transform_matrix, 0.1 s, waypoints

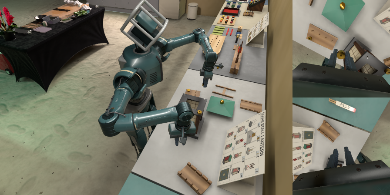R 399 -387 321, -1 1 -100, -86 -51 0, 21. L 408 171 268, -1 0 -100, 35 -94 -1, 25. Base. Camera 502 -935 1086, -33 67 -66, 91 41 -4
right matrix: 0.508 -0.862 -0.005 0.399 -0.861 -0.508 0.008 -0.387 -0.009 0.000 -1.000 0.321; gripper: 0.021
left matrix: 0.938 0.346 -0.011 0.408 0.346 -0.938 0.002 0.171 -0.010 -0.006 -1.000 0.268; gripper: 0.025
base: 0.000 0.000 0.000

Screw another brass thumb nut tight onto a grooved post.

right matrix: 0.510 -0.860 -0.005 0.399 -0.860 -0.510 0.003 -0.388 -0.005 0.002 -1.000 0.320
left matrix: 0.637 0.771 -0.005 0.426 0.771 -0.637 -0.010 0.081 -0.011 0.002 -1.000 0.278; gripper: 0.000
base: 0.000 0.000 0.001
